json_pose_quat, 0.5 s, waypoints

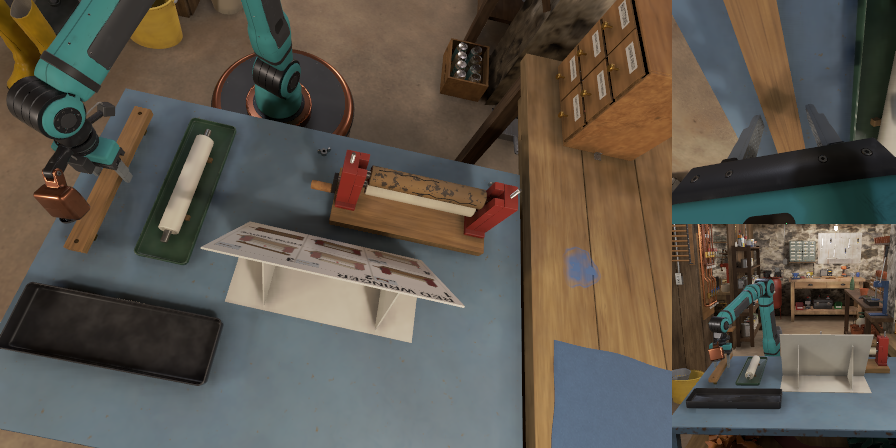R 683 -182 42, 0 0 -100, -7 100 0, 60. Camera 966 345 805, -38 0 -93, -25 96 10
{"arm": {"position": [0.683, -0.182, 0.042], "rotation": [0.001, -0.033, 0.999, 0.001], "gripper": 0.060}}

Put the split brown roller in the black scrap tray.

{"arm": {"position": [0.673, -0.131, 0.108], "rotation": [0.000, 0.035, 0.999, 0.002], "gripper": 0.067}}
